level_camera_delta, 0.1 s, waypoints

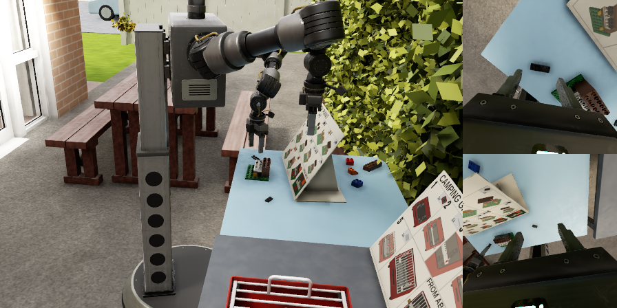R 270 486 1348, 0 100 0, -13 0 -99, 70. L 128 745 1791, 0 100 0, 48 0 -88, 70. Base. Camera 804, 1 40 92, 100 -3 0

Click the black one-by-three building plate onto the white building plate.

R500500501500500500500 L498529500500502500500 B500500500
